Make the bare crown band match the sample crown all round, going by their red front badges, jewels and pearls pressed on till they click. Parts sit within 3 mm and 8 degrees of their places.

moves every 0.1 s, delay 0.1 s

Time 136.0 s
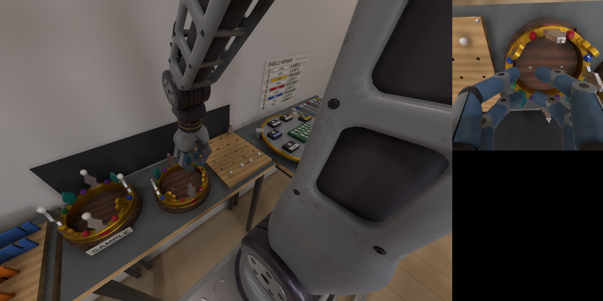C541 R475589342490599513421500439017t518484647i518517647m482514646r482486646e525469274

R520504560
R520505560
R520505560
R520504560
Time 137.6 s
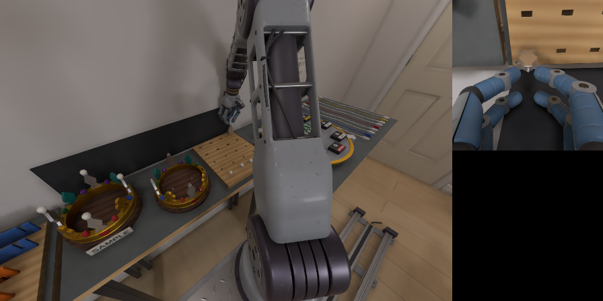C541 R504600429490599512421500439016t518484647i518516646m482516646r482484646e519494339

R500506499
hold
hold
hold
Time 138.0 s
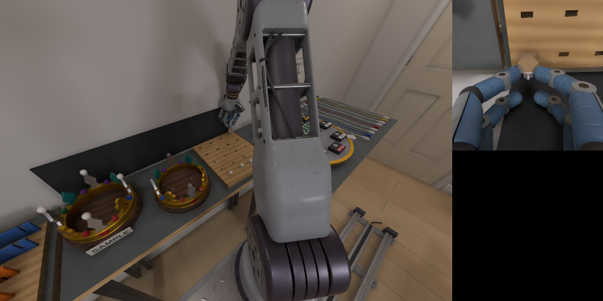C541 R504603429490599513421500439016t518484647i518516646m482516646r482484646e518495340

Rt500503500i500499501m500499501r500500501
Rt500506500i500496501m500496501r500504501
R499500500i500495500m500496500
Rt500506500i500494500m500494500r500506500
Rt500501499i500498499m500494499r500506499
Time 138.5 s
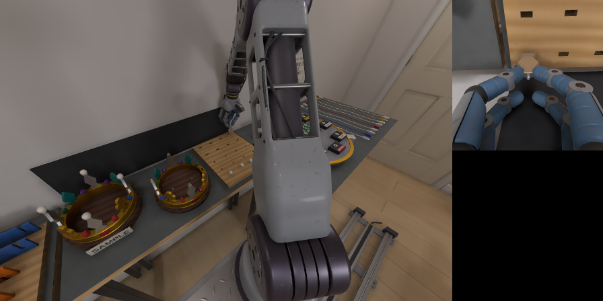C541 R503603429491599513421500439010t518488647i518514647m482513647r482487647e518495340

Rm500495500r500506500
Rt500500499m500495500r500506500
Rm500495500r500505500
Rt500505499i500493498m500496498r500504498
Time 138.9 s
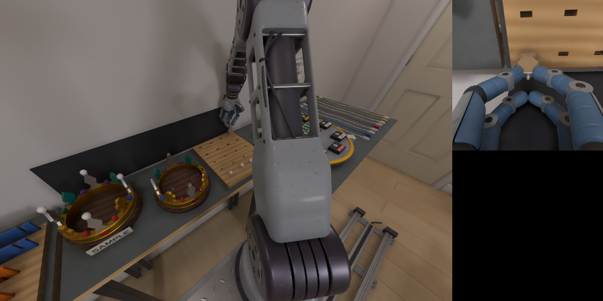C541 R503603429491599513421500439010t518488647i518514647m482508647r482493647e518495340

Rt500510496i500486495m500489494r500511494
Rt500514494i500479491m500483490r500518490
Rt500514493i500479490m500483490r500518490
Rt500515493i500479490m500482491r500518490
R500498501
R500495501
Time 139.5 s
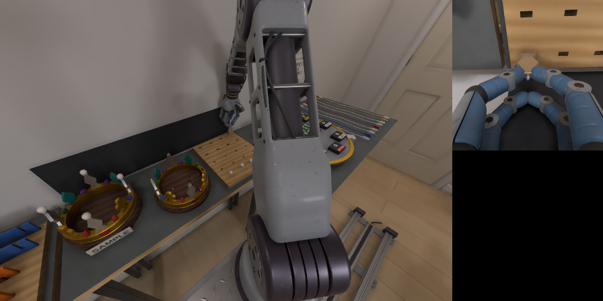C541 R503603429491599513421500439007t518490647i518512647m482505645r482495646e518495340

R500490500
R500486497
R496485487500505500500
R491486475500512500500
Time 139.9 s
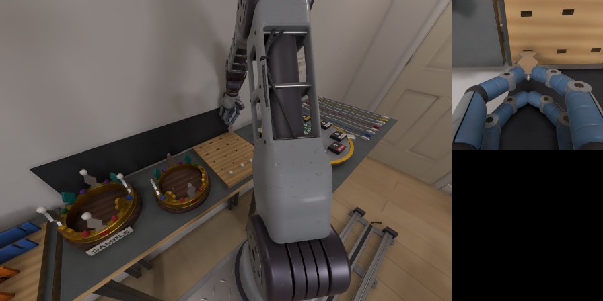C541 R503599429491599513421500439007t518490647i518512647m482506646r482495646e519494339

R487488463500520500500
R486491456500527500500
R484493453500530500500
R484495453499531500500
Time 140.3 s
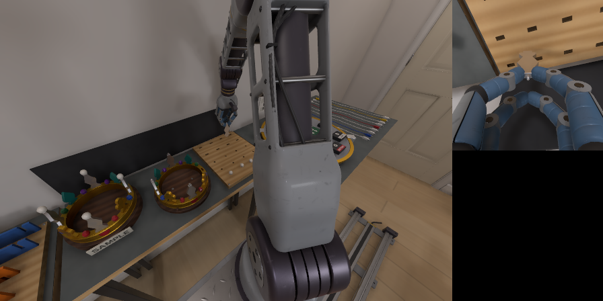C541 R499594414494599515407500464007t518490647i518512647m482506646r482495646e516485325

R484495453499531500500
R484495454500531500500
R484495454500531500500
R484496454499531501500
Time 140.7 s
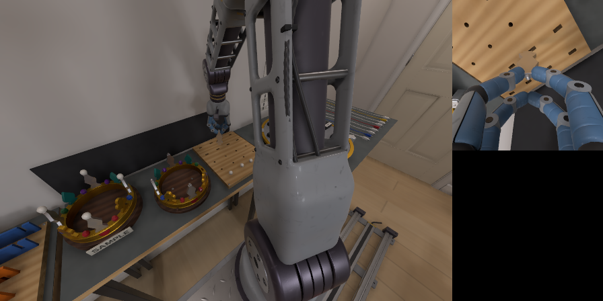C541 R492592394502599516400500509007t518490647i518512647m482506646r482495646e514477310

R484496453499531501500
R484496453499531500500
R484497454499531500500
R485499455499529500500
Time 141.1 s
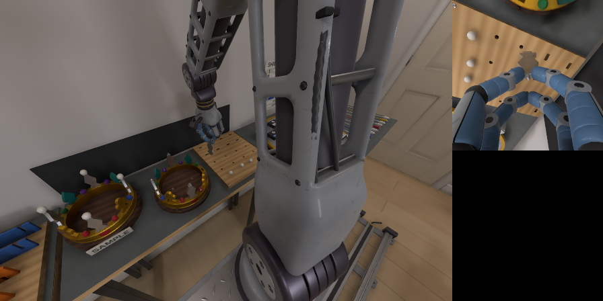C541 R485591373509599514415500553007t518490646i518512647m482506646r482495646e514473297

R488502463499523501500
R491505473499515501500
R495505486500507500500
R498502496500502500500
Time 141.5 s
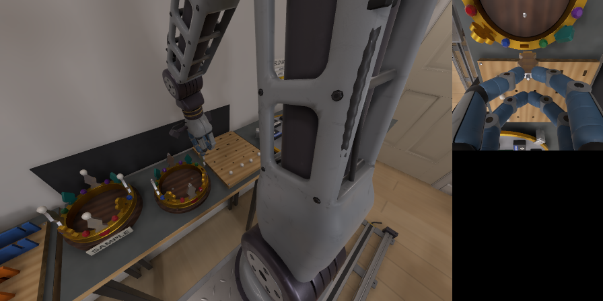C541 R480591357512599510438500578007t518490646i518512647m482506646r482495646e514472290

hold
hold
hold
R500501499
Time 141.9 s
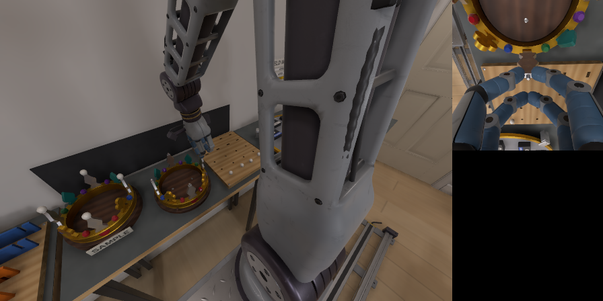C541 R480592356513599510439500579007t518490646i518512647m482506646r482495646e514472290

R500502498501500500500
R500503499
R500505500501500500500
R500506500
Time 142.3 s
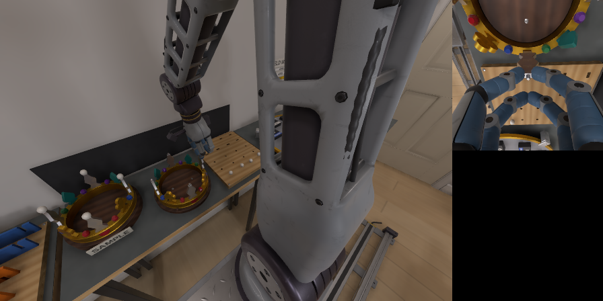C541 R480593355513599511439499579007t518490646i518512647m482506646r482495646e514472290

R500506500
R500506500
R500506500
R500505500
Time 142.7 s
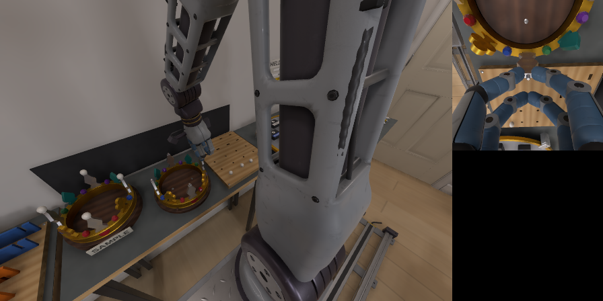C541 R480595356513599511439499579007t518490646i518512647m482506646r482495646e513472291

R500504500
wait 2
R500500500t500509496i500487495m500489495r500511495
Rt500502499i500498499m500498499r500502499
R500500500t500499500i500501500m500501500r500499500
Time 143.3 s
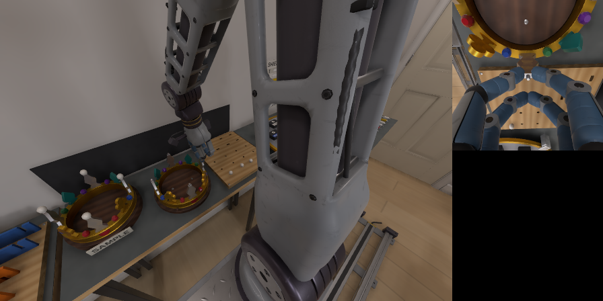C541 R480597356512599511439499579007t518490647i518512647m482506646r482495646e512472292

R500499500
R500498500t500499500m500501500r500499500
R500496500t500499500i500501500
R500491500t500496500i500504500m500503500r500497500
R502487501500499500500t500492499i500508499m500510500r500490500
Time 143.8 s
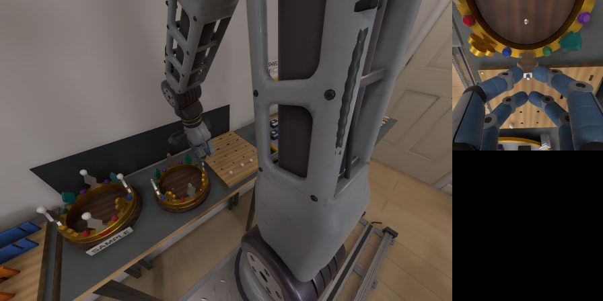C541 R480596355513599511439499579011t518487647i518514647m482508646r482493646e512472291

R511489506500494500500m500511500r500488500
R521495512499487501500t500496500i500504500
R530503516498479502500i500500501
R535508518498473502500i500499500
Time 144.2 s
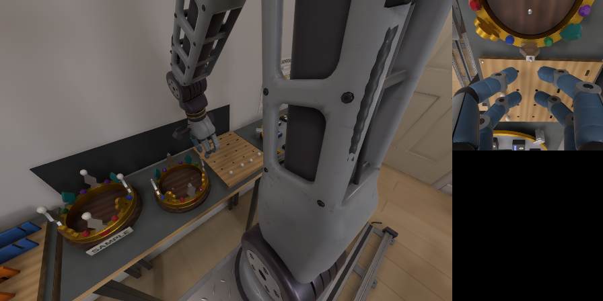C541 R484592358511599512432499573026t518480646i518521646m482517646r482482646e516471289

R537510519498470501500m500501500
R537511520497470500500
R537512520497470500500
R537513520497469500500
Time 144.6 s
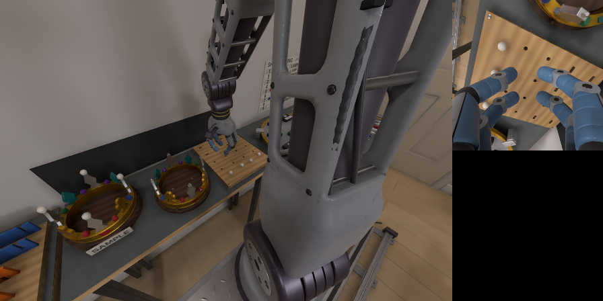C541 R499596366503599510408499539024t518480647i518520646m482519646r482480646e519472293

R537512519497469500500
R536512520497469499500
R536512520498469499500
R536514519498469499500
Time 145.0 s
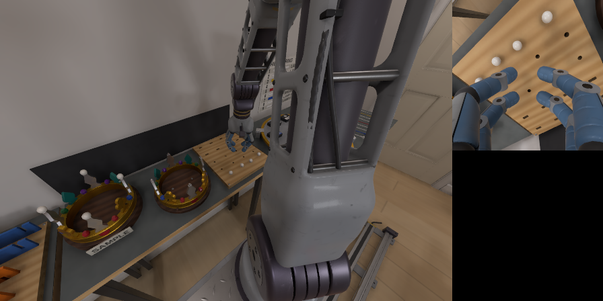C541 R515601375499600506400499494024t518480647i518520646m482519646r482480646e523474303

R536514519497469498500
R534515519497471498500
R528516516499478498500
R521515511500485498500
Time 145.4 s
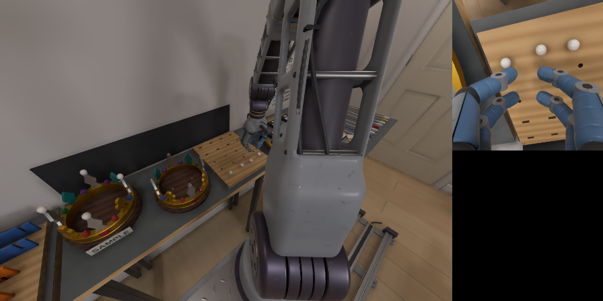C541 R530607383498600501413499450024t518480647i518520646m482519646r482480646e528479316

R511509506500492499500
R504503502
hold
hold
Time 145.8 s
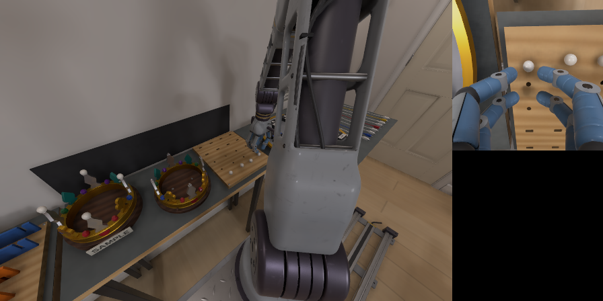C541 R536611386499600500421500439024t518480647i518520646m482519646r482480646e531482321

R499507500
R498514500
R499515499
R500511500
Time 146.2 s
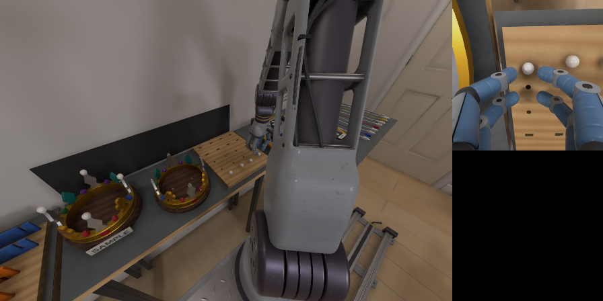C541 R536614386500600500421500439024t518480647i518520646m482519646r482480646e531483323

R500507500
hold
hold
hold
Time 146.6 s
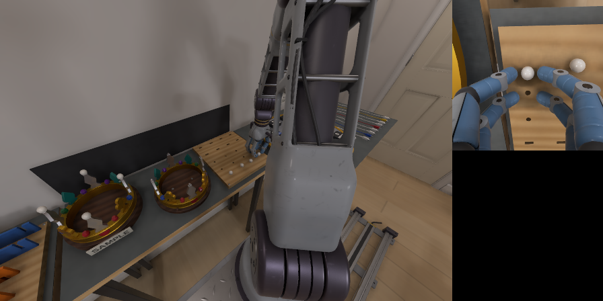C541 R536618386500600500421500439024t518480647i518520646m482519646r482480646e531484325

Rt500504500i500497500m500498500r500503500
Rt500505500i500496500m500496500r500505500
Rt500505500i500496500
Rt500505500i500496500m500496500r500505500
Rt500505500i500496500m500496500r500505500
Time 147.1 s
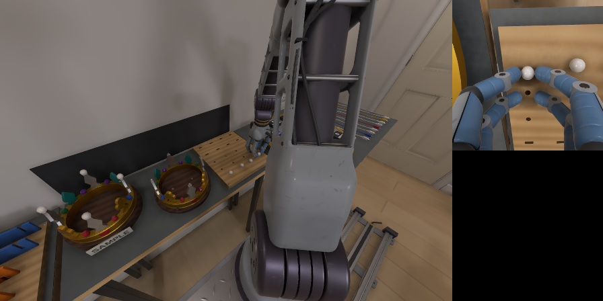C541 R536618386500600500421500439016t518485647i518517646m482516646r482484646e531484325

Rt500505500i500496500m500496500r500505500
Rt500500499i500501500m500496500r500505500
Rt500499499m500496500r500505500
Rm500496500r500505500
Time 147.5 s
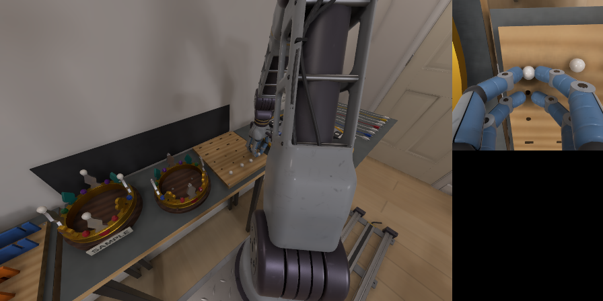C541 R536617386500600500421500439014t518487647i518517647m482512646r482490647e531484325

Rm500496501r500505500
Rm500496500
Rm500495500
Rt500503499i500495498m500495498r500505498
Rt500508497i500488496m500490495r500511494
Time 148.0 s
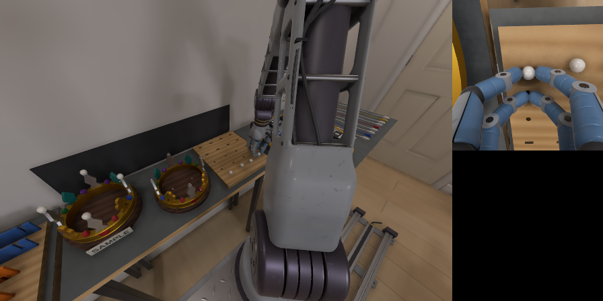C541 R536618386500600500421500439016t518486646i518517647m482508647r482494647e531484325

Rt500512495i500482493m500484491r500517491
hold
R500499500i500485494r500516492
R500497500
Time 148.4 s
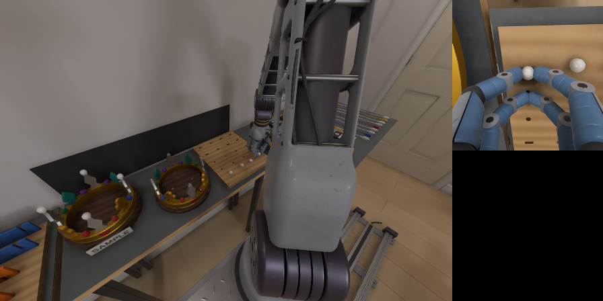C541 R536618386500600500421500439011t518488646i518514646m482506646r482495646e531484325

R500495500
R500492500
R498483499
R495471498
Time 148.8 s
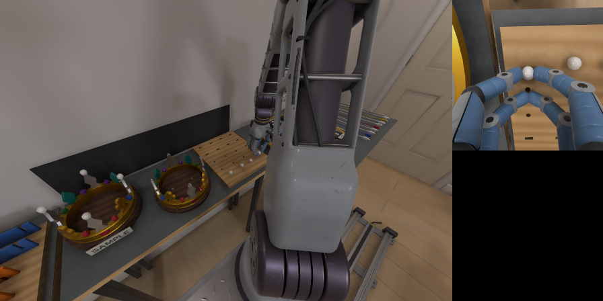C541 R536615386500600500421500439011t518488646i518514646m482506646r482495646e531483323

R485462493
R471460485
R459466477
R450478472
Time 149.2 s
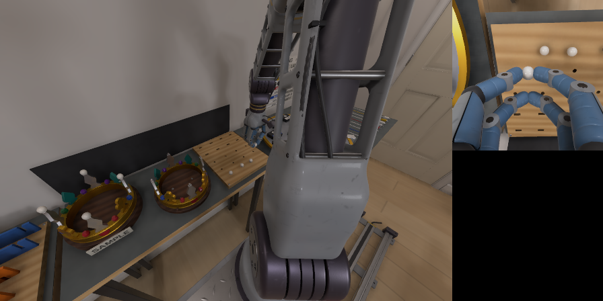C541 R527599381500600501421500439011t518488646i518514646m482506646r482495646e527477311

R446487470499500500500
R445491469
R445492469
R444493469
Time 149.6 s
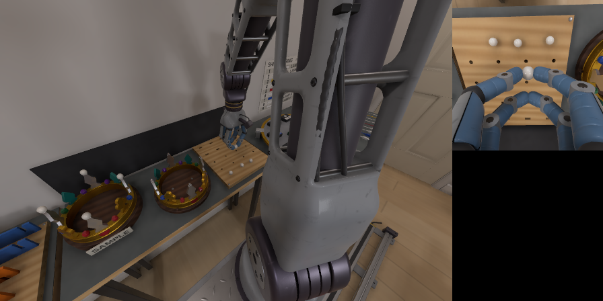C541 R504593368501600500421501439011t518488646i518514646m482506646r482495646e521473297

R444494469
R444494469
R444493469
R444493469
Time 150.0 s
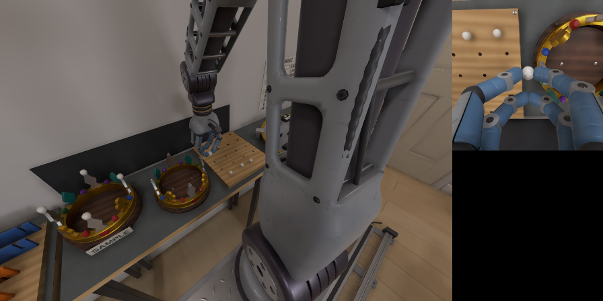C541 R480590354501600500421501439011t518488646i518514646m482506646r482495646e517471290

R444493469
R444494468
R444495469
R445497469
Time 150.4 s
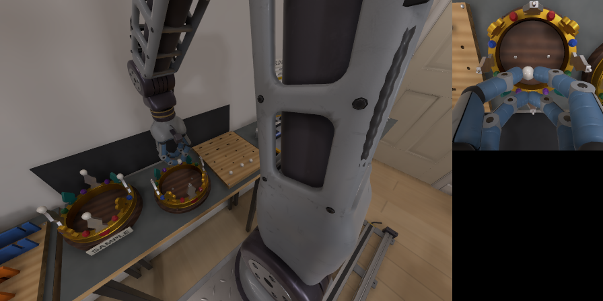C541 R456587341501600501421501439011t518488646i518514646m482506646r482495646e512471287

R452502474
R464509481
R479511489
R491506495
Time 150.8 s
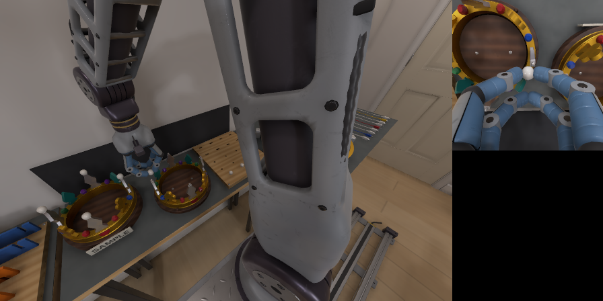C541 R438588331501600500421501439011t518488646i518514646m482506646r482495646e503473287

R498502499
hold
hold
R502503500
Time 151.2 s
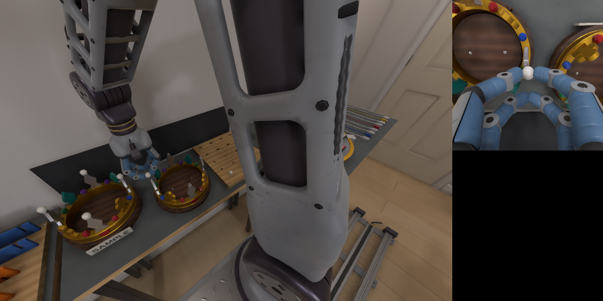C541 R437589330500600500421500439011t518488646i518514646m482506646r482495646e501474288

R503506499
R502507499
R501506500
R501506500
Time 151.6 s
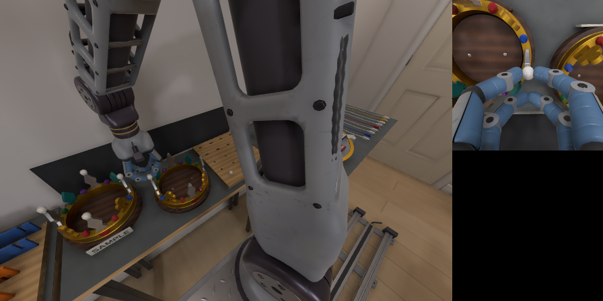C541 R438592330500600500421500439011t518488646i518514646m482506646r482495646e501474288

R500505500
R500503500
R500501500
hold
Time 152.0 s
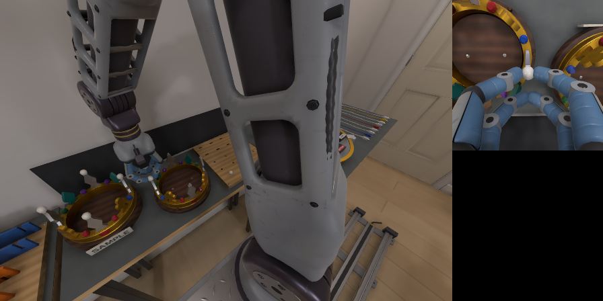C541 R438593330500600500421500439011t518488646i518514646m482506646r482495646e500474289

hold
R500502500
R500504500
R500505500
R500505500
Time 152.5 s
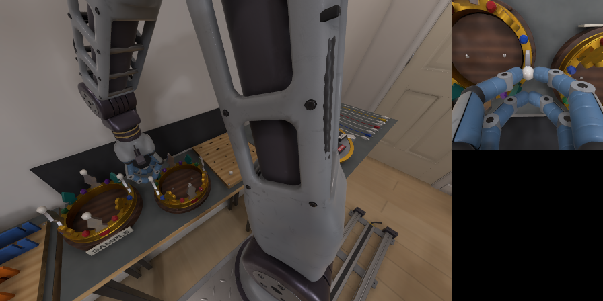C541 R438594330500600500421500439011t518488646i518514646m482506646r482495646e500474289

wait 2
Rt500508497i500489496m500489495r500512494
R500502500t500503499i500496499m500496498r500504498
R500501500t500499500i500500501m500501500r500499500
R500500500i500501500
R500498500t500499500r500499500
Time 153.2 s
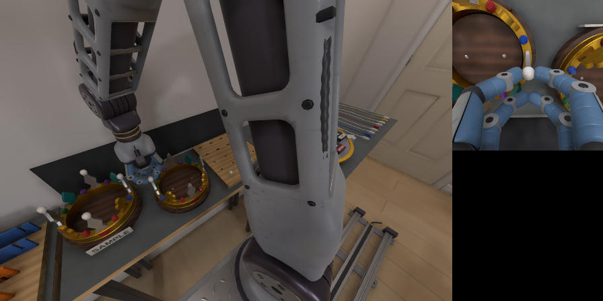C541 R438594330500600500421500439013t518487646i518516646m482507646r482494646e499474289

R500496500t500499500m500501500
R500491500t500497500i500502500m500503500r500497500
R502486501t500493500i500507500m500508500r500492500
R510482505m500510500r500488500
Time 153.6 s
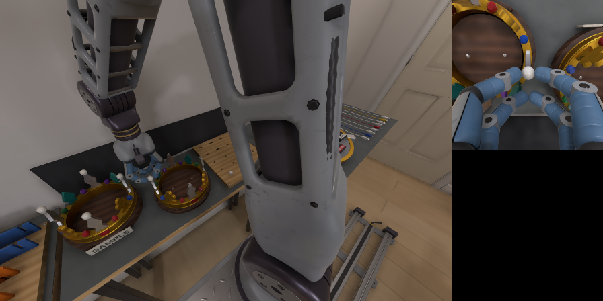C541 R438592330500600500421500439016t518485646i518517646m482509646r482493646e500474289

R521481511t500496500i500504500m500509500
R538487519t500500501r500493500
R552496526i500499500
R558502529i500498500
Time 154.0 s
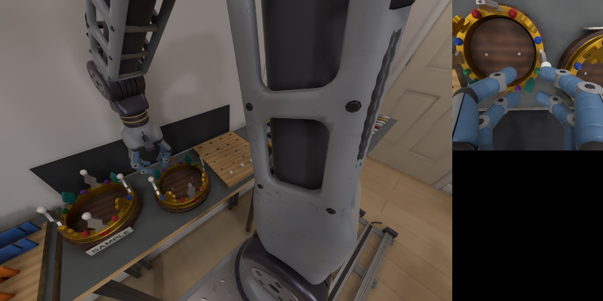C541 R447585335500600500421500439028t518479646i518523646m482519646r482482646e509472286

R559506529i500497500
R559507529
R559508529
R559507529
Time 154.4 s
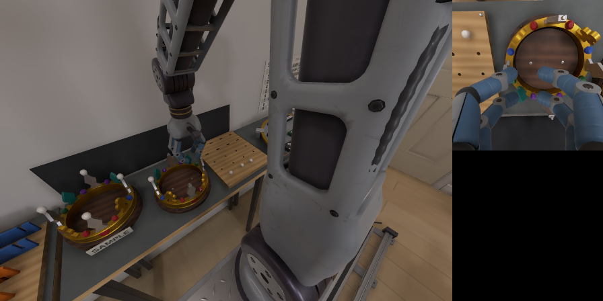C541 R472587347499600499421499439024t518480647i518520646m482519646r482480646e517471285

R559508529
R559512529
R556519528
R548531524
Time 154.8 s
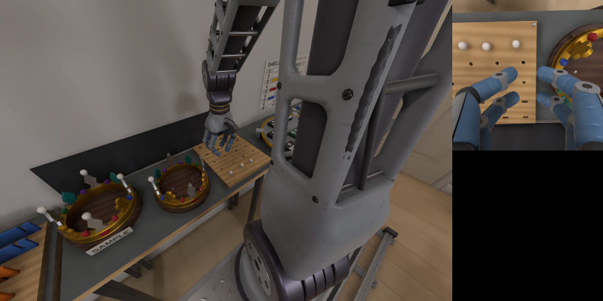C541 R498591359499600499421499439024t518480647i518520646m482519646r482480646e521471289

R538542519
R523543511
R510535505
R503520501
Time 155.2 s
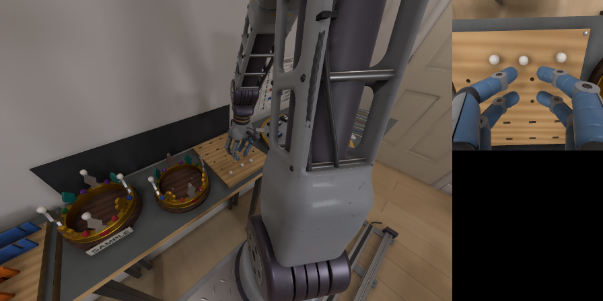C541 R514606367499600499421499439023t518480647i518519646m482519646r482480646e522475305

hold
R500501500
hold
hold
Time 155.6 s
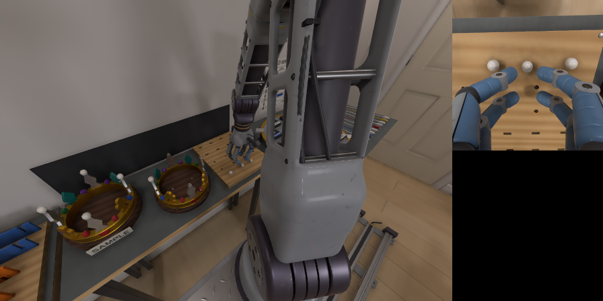C541 R515612367500600500421500439023t518480647i518519646m482519646r482480646e522476309

hold
R500507500
R500514500
R500515500
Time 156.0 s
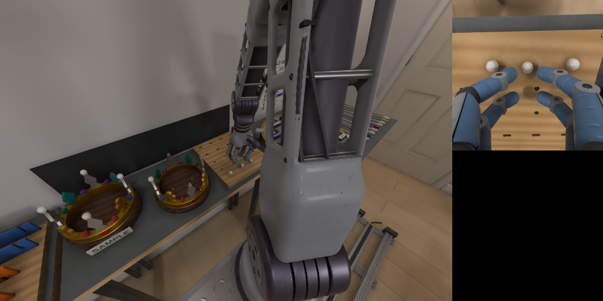C541 R515614368500600500421500439023t518480647i518519646m482519646r482480646e522477310

R500511500
R500507500
hold
hold
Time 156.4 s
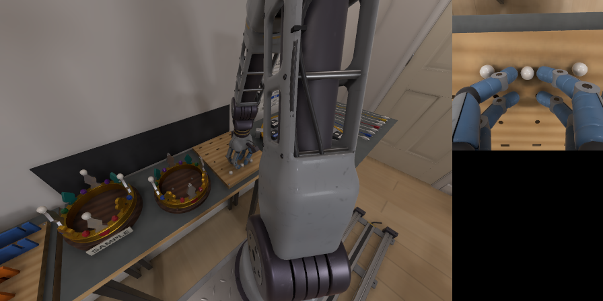C541 R515618367500600500421500439023t518480647i518519646m482519646r482480646e521478314

hold
Rt500504499i500498500m500497500r500503500
Rt500506499i500496500m500496500r500505500
Rm500496500
Rt500504500i500496500m500496500r500505500
Rt500504500i500496500m500496500r500505500
